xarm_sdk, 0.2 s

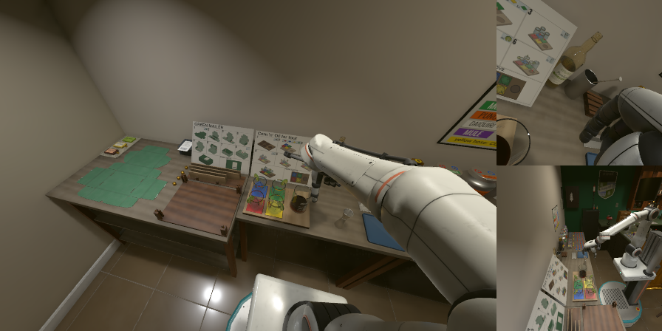R 510 -20 273, -9 -15 -98, 86 -51 0, 69, tips 21 5 177, 22 128 178, 9 62 105, -14 57 93, -30 56 84. Base. Camera 21 176 817, 70 17 -69, 24 -97 0
arm.set_servo_cartesian([510.5, -19.8, 273.4, 179.9, 10.1, 59.5])
arm.set_gripper_position(431)
arm.move_thumb(21.5, 4.7, 176.9)
arm.move_index(21.7, 128.3, 178.3)
arm.move_middle(9.1, 61.9, 105.3)
arm.move_ring(-13.6, 56.6, 93.3)
arm.move_little(-30.0, 55.7, 84.4)
base.move(0.0, 0.0, 0.0)

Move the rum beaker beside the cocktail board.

finish()
